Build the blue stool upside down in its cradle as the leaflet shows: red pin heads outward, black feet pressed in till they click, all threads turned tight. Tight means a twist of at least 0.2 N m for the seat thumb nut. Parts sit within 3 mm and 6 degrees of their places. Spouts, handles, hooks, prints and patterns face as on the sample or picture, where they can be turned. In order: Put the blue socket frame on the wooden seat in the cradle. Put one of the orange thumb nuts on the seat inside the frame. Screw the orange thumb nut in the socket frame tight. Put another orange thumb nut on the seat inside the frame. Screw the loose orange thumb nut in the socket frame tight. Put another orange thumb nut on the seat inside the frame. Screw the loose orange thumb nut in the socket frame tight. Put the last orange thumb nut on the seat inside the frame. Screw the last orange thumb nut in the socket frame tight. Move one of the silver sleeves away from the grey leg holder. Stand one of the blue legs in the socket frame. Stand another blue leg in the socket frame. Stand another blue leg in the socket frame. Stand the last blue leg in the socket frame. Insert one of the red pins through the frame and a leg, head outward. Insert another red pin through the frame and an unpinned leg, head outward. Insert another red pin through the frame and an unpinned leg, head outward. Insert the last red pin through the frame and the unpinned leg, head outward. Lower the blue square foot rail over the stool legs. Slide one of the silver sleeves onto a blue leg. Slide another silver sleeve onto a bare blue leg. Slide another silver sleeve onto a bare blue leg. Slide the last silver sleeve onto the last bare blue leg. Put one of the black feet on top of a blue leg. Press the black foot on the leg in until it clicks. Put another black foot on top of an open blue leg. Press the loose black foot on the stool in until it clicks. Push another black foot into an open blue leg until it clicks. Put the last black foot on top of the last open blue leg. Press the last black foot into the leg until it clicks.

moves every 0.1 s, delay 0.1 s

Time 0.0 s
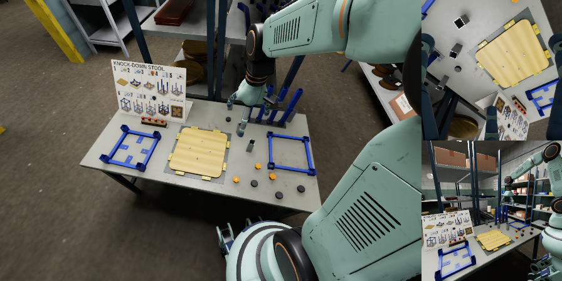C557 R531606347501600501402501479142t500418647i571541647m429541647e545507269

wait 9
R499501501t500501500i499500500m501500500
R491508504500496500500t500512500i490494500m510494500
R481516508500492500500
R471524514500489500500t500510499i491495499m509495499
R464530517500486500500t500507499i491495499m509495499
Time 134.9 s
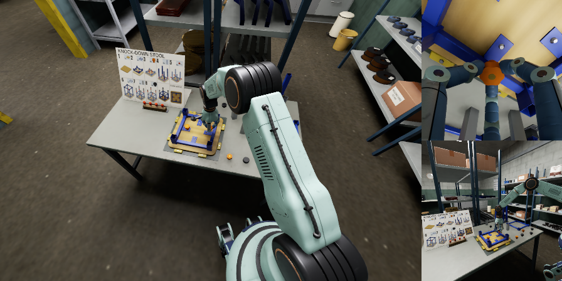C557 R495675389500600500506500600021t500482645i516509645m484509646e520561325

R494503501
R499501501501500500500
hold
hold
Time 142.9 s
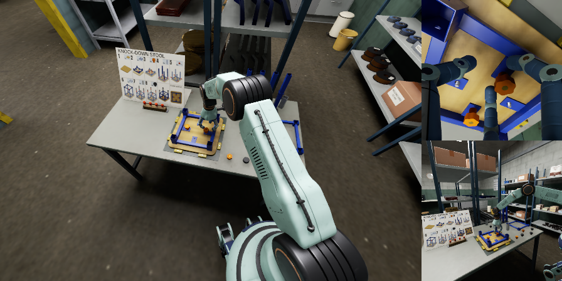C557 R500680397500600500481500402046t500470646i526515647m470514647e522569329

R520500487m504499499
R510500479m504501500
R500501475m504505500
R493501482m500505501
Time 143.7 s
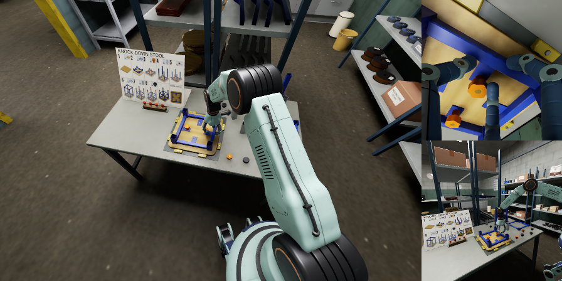C557 R501680388500600500481500402043t500470646i526515647m477516646e522561326

R490500499m495502501
R487500506m498499500
R485501514m500498500
R491501520
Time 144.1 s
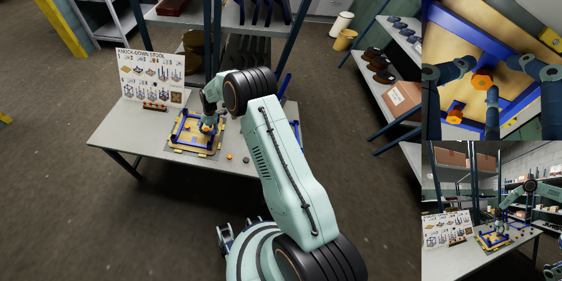C557 R496680390500600500481500402045t500470646i526515647m474518647e520564327

R501500523m500496500
R513500519m501495499
R521501511
R523501498m504496498
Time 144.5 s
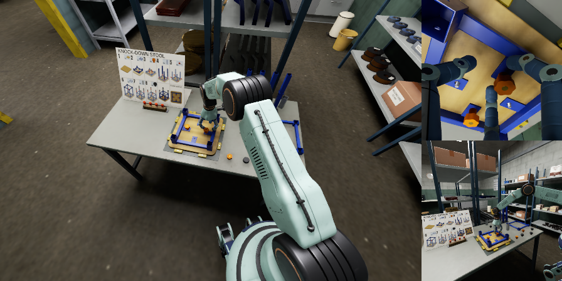C557 R500680397500600500481500402046t500470646i526515647m471515647e522570329

R520500487m505498498
R510500479m506500499
R499501476m503502500
R493501482m500505501
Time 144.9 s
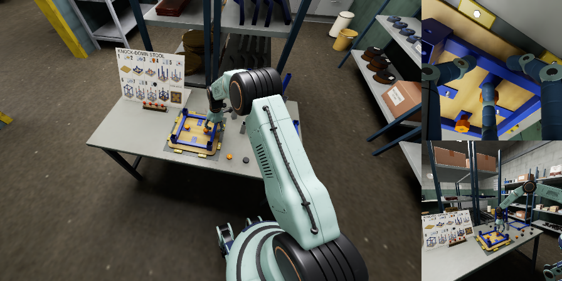C557 R505680391500600500481500402040t500470646i526515647m478508644e524562327

R491501491m497507502
R491501496m496507502
R491501497m494507503
R491500497m493505502
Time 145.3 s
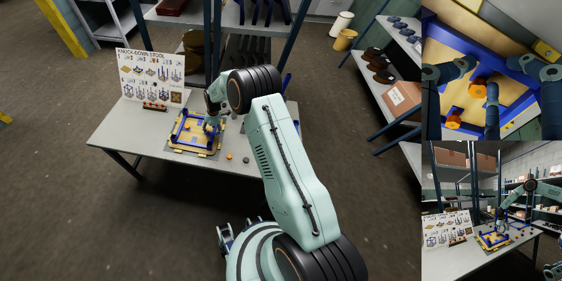C557 R501680388500600500481500402042t500470646i526515647m478516646e522561326

R490500498m494503502
R487500506m496500501
R484501512m500498500
R486502508m501497499
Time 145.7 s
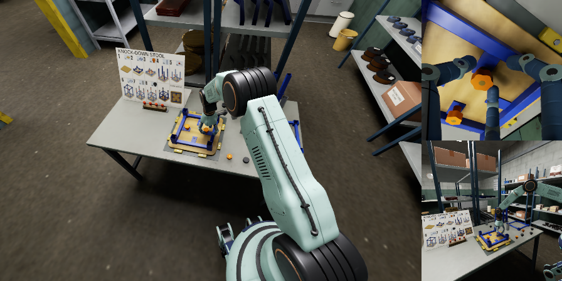C557 R496681390500600500481500402046t500470646i526515647m473518647e520564326

R490503501
hold
hold
hold
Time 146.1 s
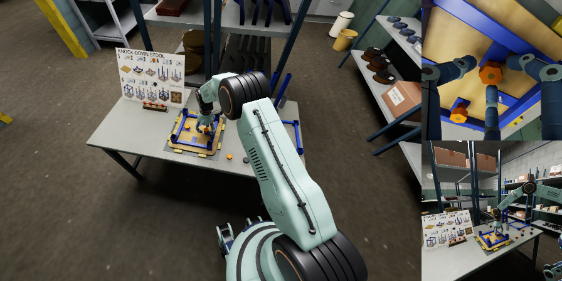C557 R493681390500600500481500402044t500470646i526515647m474515647e518566327

R500500501500504500500t500511501i490494500m510494500
R499499501500507500500
R499500501500508500500t500511500i490494500m510494500
R500500500500509500500t500505498i493496497m507496497
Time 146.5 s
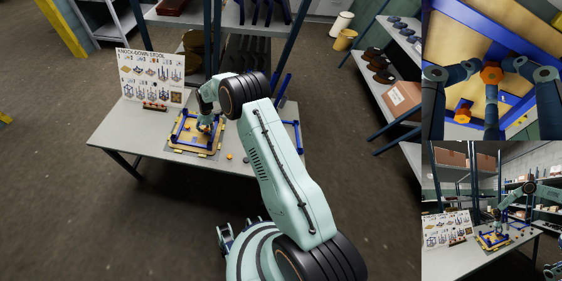C557 R493681390500600500473500404025t500480647i518510647m482511647e518566327

R500500500500509500500t500513494i482490490m517490491
R500500500500509500500t500520489i473485482m526485483
R500500500500510500500t500515492i480489488m519488488
R500499500500514500500i479489487m519488488
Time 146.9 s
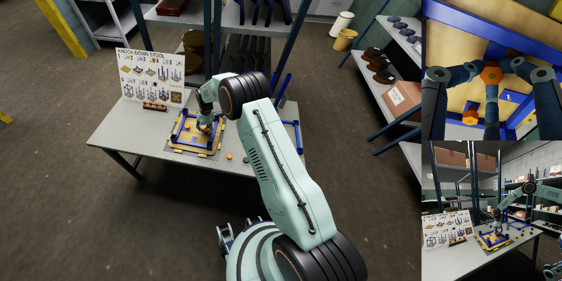C557 R493681390500600500459500409022t500482646i517509646m484510646e518566326

R500499500500529500500
R500499501500545499500t500516492i477489486m520487487
R500499501500552499500t500518490i475488484m522486485
R500499500500553500500t500521489i472486481m526484482
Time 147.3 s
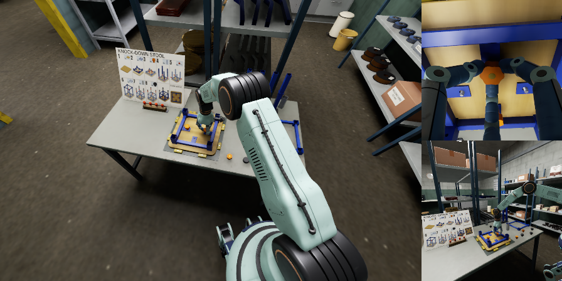C557 R493681390500600500416500446021t500481646i517509646m484510646e518566327

R500499500500554500500t500523487i469484478m528482479
R500499501500555500500t500524486i467484476m530482477
R500499501500554500500
R500499501500553500500m529482478
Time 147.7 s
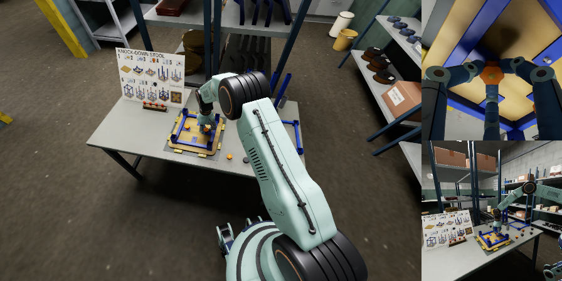C557 R493682390500600500403500524021t500482646i517508646m484510646e518566327

R500499501499554499500
R500499501499554499500
R500499501500554500500
R500499500500554500500
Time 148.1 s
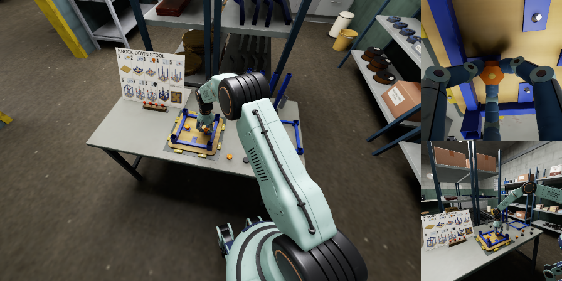C557 R493682390500600500450500587021t500482646i517508646m484509646e518566327

R500499501500554500500
R500499501500554499500
R501499501500553499500
R501499501500554500500
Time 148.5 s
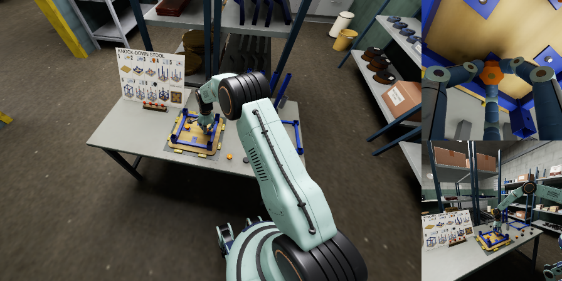C557 R493682390500600500528500596021t500482646i516508646m484509646e518566327

R501499501500554500500
R500499501500554500500
R500499500500553499500
R501499500500554499500
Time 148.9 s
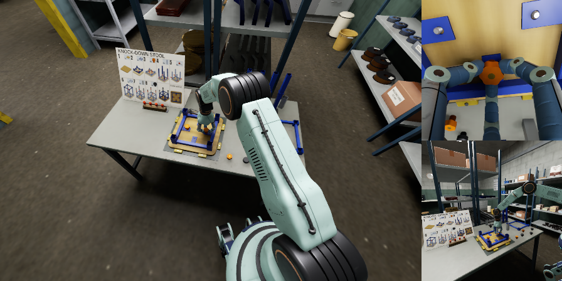C557 R493682390500600500589500546021t500482646i516508646m484509646e518566326

R501499501500553500500
R501499501500554500500
R501499500500554500500
R500499500500554500500
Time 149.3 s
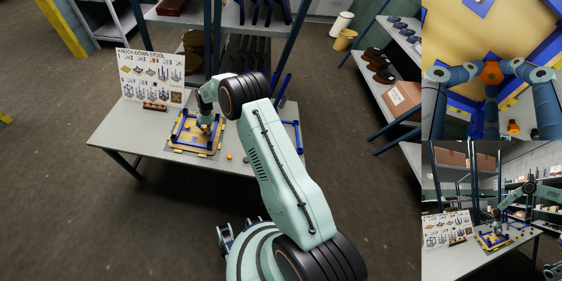C557 R493682390500600500595500468021t500482646i516508646m484509646e518566326

R500499500499554500500
R500499500499550500500
R501499501500531500500i468485477m529481478
hold
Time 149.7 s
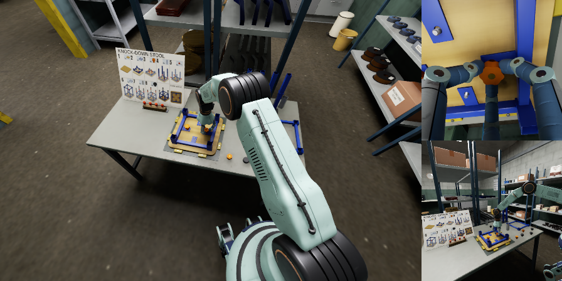C557 R493682390500600500554500416021t500482646i516509646m484509646e518566327

R500499500
hold
Rt500518490i475488484m524486484
Rt500506497i491495496m509495496
R500499500500498500500t500499500i501500500m499500500
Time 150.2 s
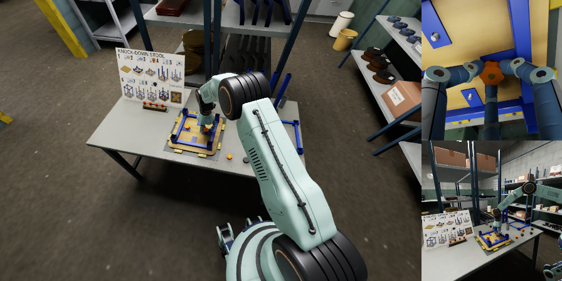C557 R493682390500600500553500415022t500481646i516509646m483509646e518566327

R500500500500494500500t500497500i503502500m498501500
R500500500500487500500t500496500i504502500m496502500
R500500500500471500500t500491500i508504500m494505500
R500500500500456500500t500493500m494505500
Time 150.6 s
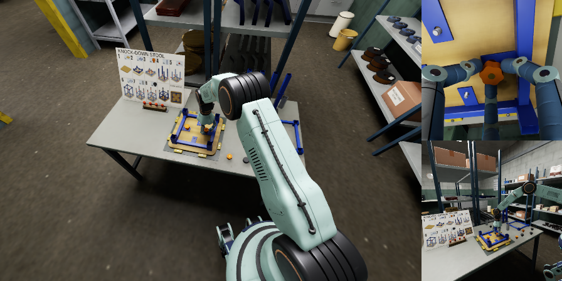C557 R493681390500600500572500430032t500476646i520512646m479511646e518566327

R500500500500450500500i504503500m496503500
R500500500500449500500
R500500500500448501500t500500501
R500500500500448501500
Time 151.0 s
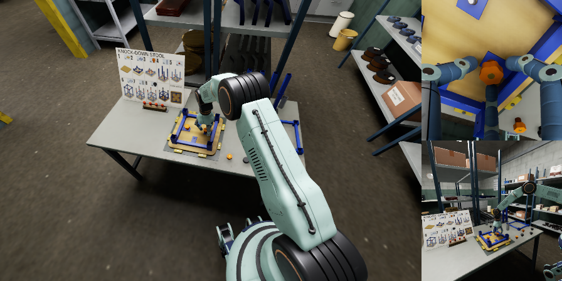C557 R493681390500600500600500498041t500471646i524515646m475514646e518566327

R500500500500448501500
R500500500500448500500
R500500500501448500500
R500500500500448501500
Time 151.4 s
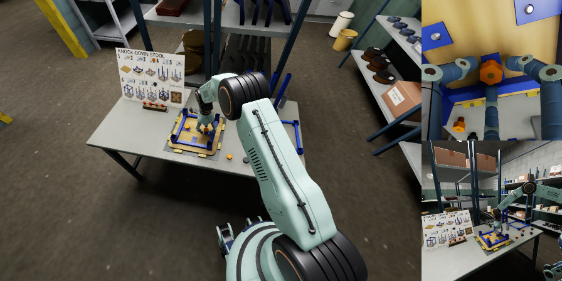C557 R493682390500600500572499569041t500471647i524515646m475514646e518566326

R500500500500448501500
R501500500500449500500
R500500500500448500500
R500500500500449501500
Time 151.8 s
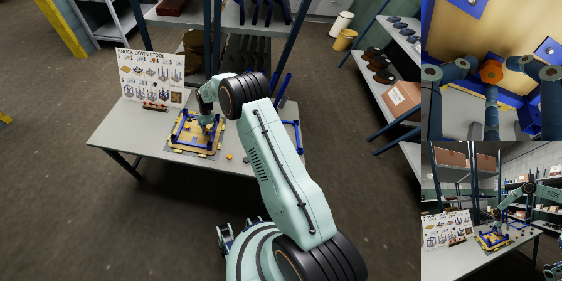C557 R493681390500600500503500600041t500471647i524515646m475514646e518566327

R500500500500448501500
R500500500501448500500
R500500500501448500500
R500500500500448500500
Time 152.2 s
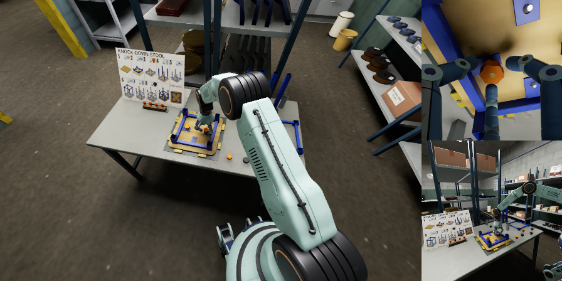C557 R493682390500600501432499574041t500471647i524515646m475514646e518566326

R500500500500448500500
R500500500500449500500
R500500500500449500500
R500500500500449501500
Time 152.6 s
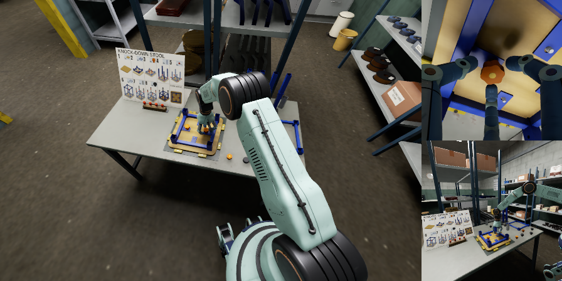C557 R493682390500600500400500505041t500471647i524515646m475514646e518566327

R500500500500448501500
R500500500500448500500
R500500500500448500500
R500500500501452500500
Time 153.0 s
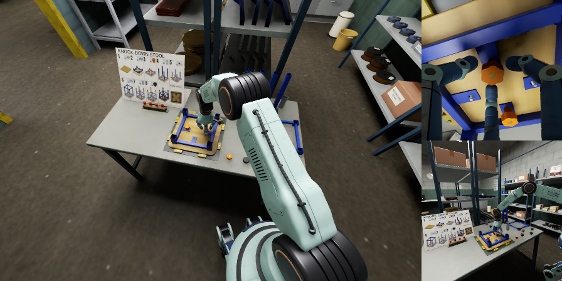C557 R493682390500600499425500433041t500471647i524515646m475514646e518566327

R500500500501470500500
R500500500500489500500
hold
hold
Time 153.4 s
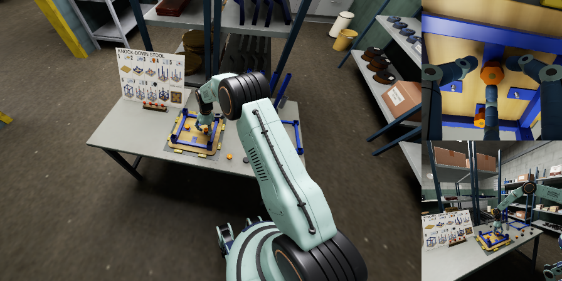C557 R493682390500600500446500416041t500471647i524515646m475514646e518566327

Rt500507500i496497500m505498500
R499499499500501500500t500512500i490494500m510495500
Rt500508500m510494500
R500500500500502500500t500506500i496497500m504497500
R500500500500506500500t500502499m502499500
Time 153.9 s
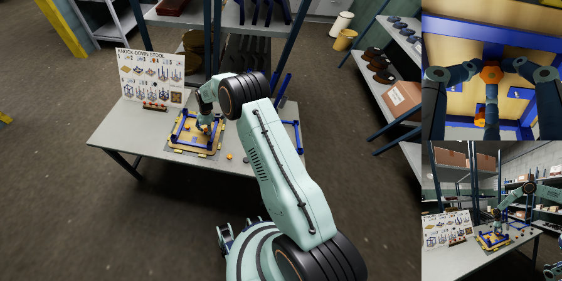C557 R493681390500600500445500417025t500480647i517510647m482510647e518566326

R500500500500512500500t500511495i488493494m511493494
R500501500500528500500t500519490i478487486m521487487
R500500500500544500500t500522488i474486483m524485484
R500500500500551500500t500521489i476486484m523486485
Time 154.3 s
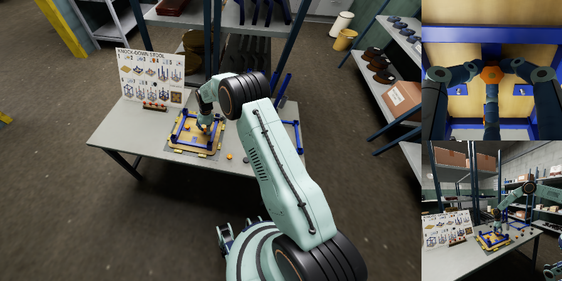C557 R493682390500600500422500438022t500482646i517509646m484510646e518566326

R500499500500551500500t500521489i475486484m524485484
R500499500499551500500i474485483
R500499500499552500500t500522488
R500499500500552499500
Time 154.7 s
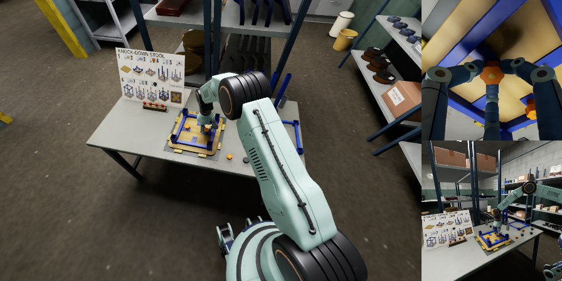C557 R493682390500600500400500509021t500482646i516509646m484510646e518566326

R499499500500552499500
R499499500500551500500
R500499500500552500500
R500499501500552500500
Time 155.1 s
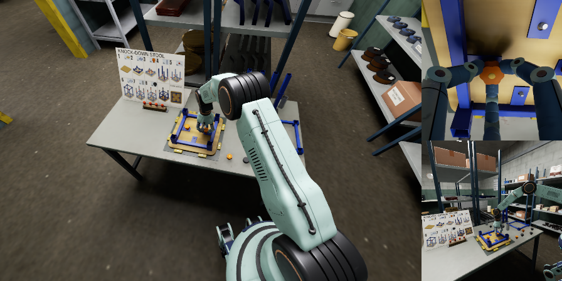C557 R493682390500600500436500577021t500482646i516509646m484510646e518566326

R500499501500552500500
R500499500500551500500
R500499500500552500500
R500499501499552500500
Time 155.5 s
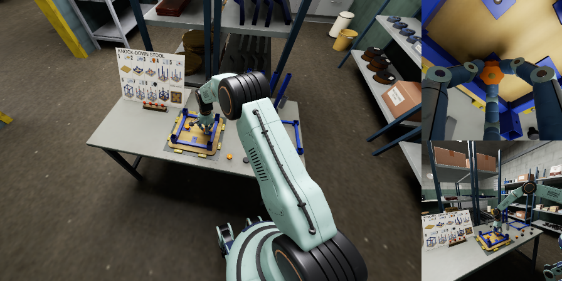C557 R493682390500600501508499600021t500482646i516509646m484510646e518566326

R500499501499552500500
R500499500500553499500t500521489i473487483m523483484
R499499501500552499500
R499499501500552500500i470491483m518480485
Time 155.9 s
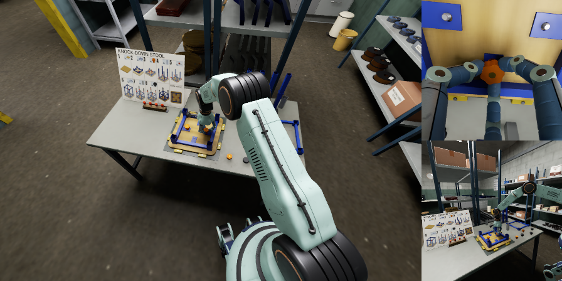C557 R493682390501600500575500566022t500482646i519506646m488513645e518566327

R499499502501550500500i469493483m516479486
R499499502500539500500i468496483m513477486
R500499503500527500500i467498483m511476487
R500500500500498500500t501520490i465500484m509474488
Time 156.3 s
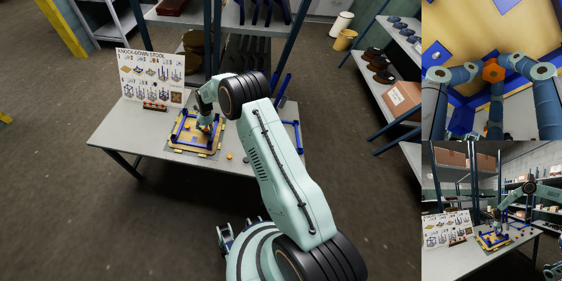C557 R493682390500600500600500510023t500482646i523503646m492515645e518566327

hold
Rt501520490i465500483m509473487
Rt501520490i465500483
Rt501520490m509473487
